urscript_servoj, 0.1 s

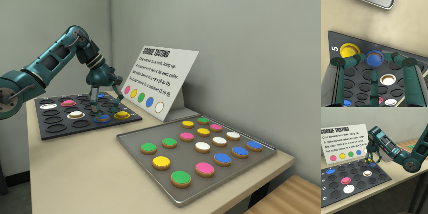R joints -20 8 117 -27 -94 -145, 444 81 54, 1 0 -100, -91 41 -1, 52, tips 0 -34 152, 30 18 153, -30 17 152. Torso joints 710. Base. Camera 140 -502 296, 67 66 -33, 72 -70 5
servoj([-0.3562, 0.1434, 2.0411, -0.4748, -1.6334, -2.5267])
rq_move(165)
set_thumb([0.000, -0.034, 0.152])
set_index([0.030, 0.018, 0.153])
set_middle([-0.030, 0.017, 0.152])
set_torso([0.710])
set_base([0.000, 0.000, 0.0000])

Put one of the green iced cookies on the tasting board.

servoj([-0.2411, 0.1434, 2.1019, -0.4366, -1.6682, -2.6073])
set_index([0.030, 0.017, 0.153])
set_middle([-0.030, 0.017, 0.153])
set_base([0.000, 0.000, 0.0001])
